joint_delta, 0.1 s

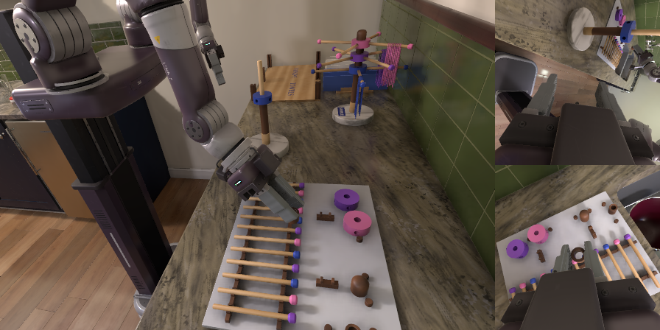R joints 20 35 53 81 0 -34 0, 526 -361 142, 67 -25 -70, -34 -94 0, 24. L joints 63 31 36 118 60 47 -109, 258 265 203, 37 -67 -64, 12 -65 75, 66. Torso joints 941. Base. Camera 537 -739 508, -18 80 -57, 98 14 -11

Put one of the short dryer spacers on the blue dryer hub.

R449414524582487480510490 B500500500
